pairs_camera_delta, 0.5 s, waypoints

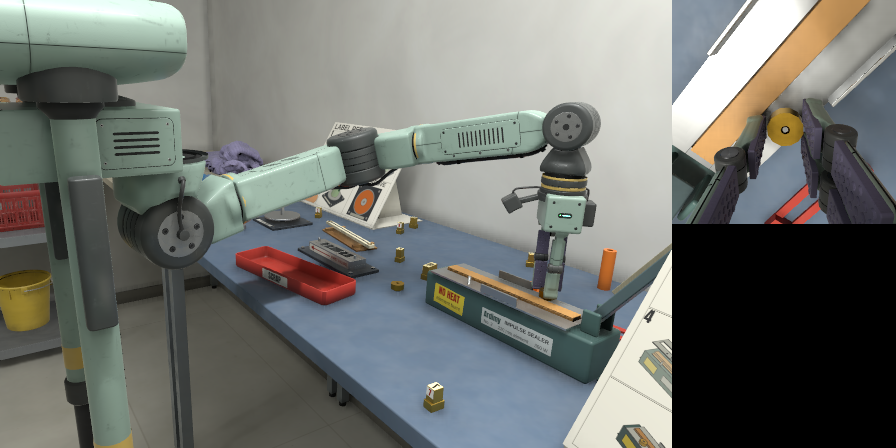R 338 94 810, -2 96 26, 23 -25 94, 24. Base. Camera 1246, 2 -96 -27

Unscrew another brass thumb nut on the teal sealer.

position x=+0 y=+0 z=-1 rotation rx=+1.2 ry=-58.7 rz=-15.8 grip=-9 | base forward=+0 left=+0 turn_left=+0.0
